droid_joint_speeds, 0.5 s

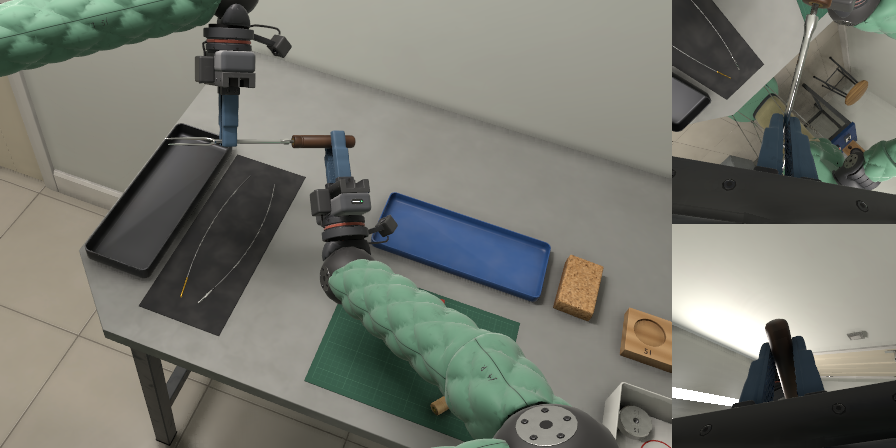R joints -52 116 23 109 111 65 89, 836 -467 251, 83 29 48, 37 36 -85, 18. L joints 101 -10 -90 48 -43 106 5, 768 -319 289, -61 -13 -78, -67 -45 59, 5. Torso joints 561. Camera 55 -527 1018, 63 3 -78, 16 -98 9

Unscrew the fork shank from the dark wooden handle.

[-0.01, 0.00, 0.00, 0.00, -0.01, 0.01, 0.00, 1.00, -0.59, 0.07, 0.50, -0.09, 0.95, -0.11, 0.40, 1.00, 0.006]
